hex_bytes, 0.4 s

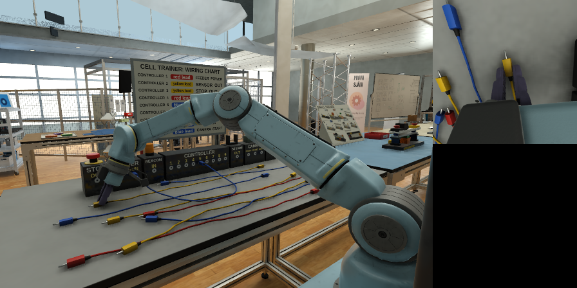R -331 274 667, -38 89 -27, -57 1 82, 13. Base. Camera 293, 0 17 99, 100 1 0

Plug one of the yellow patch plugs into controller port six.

7967905C66C1807A67FFF800800800
